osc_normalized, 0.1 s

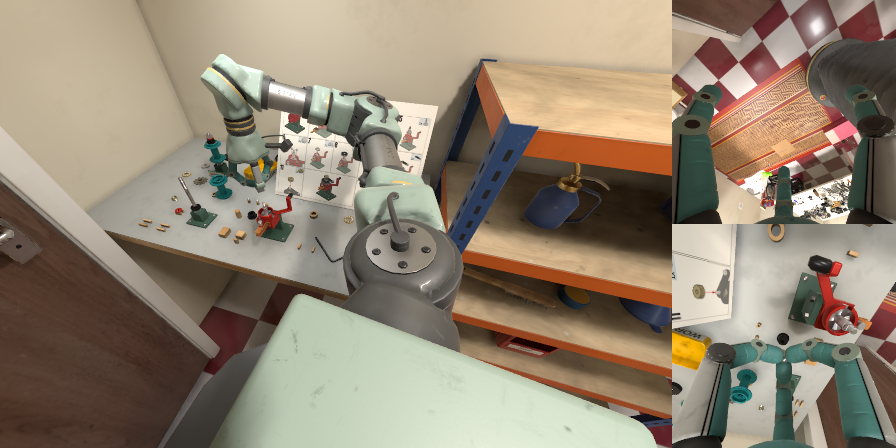R 426 -475 114, 0 -1 -100, 16 99 -1, 4, tips 0 -10 132, 9 5 133, -9 5 132. L 326 357 242, 0 0 -100, 0 -100 0, 142, tips 0 82 147, 71 -41 147, -71 -41 147. Base. Head -68 46. Camera 54 -75 503, 26 -65 -72, -93 -37 0

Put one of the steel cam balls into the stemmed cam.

[-0.049, 0.077, -0.004, 0.004, 0.000, -0.081, 1.00, 0.000, 0.000, 0.000, 0.000, 0.000, 0.000, 0.000, 0.000, 0.000, -0.002, 0.002, 0.000, 0.000, 0.000, 0.000, -1.00, 0.000, 0.000, 0.000, 0.000, 0.000, 0.000, 0.000, 0.000, 0.000, 0.000, 0.000, 0.000, 0.000, 0.000]
